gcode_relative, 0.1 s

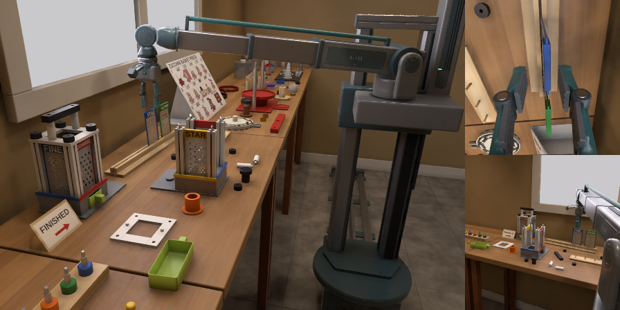R 361 -833 174, 0 0 -100, -8 -100 0, 34. Base. Camera 1564 -239 508, -90 -22 -37, -24 97 2

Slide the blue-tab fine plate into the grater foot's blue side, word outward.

G91 G1 X-0.2 Y-0.1 Z-8.0
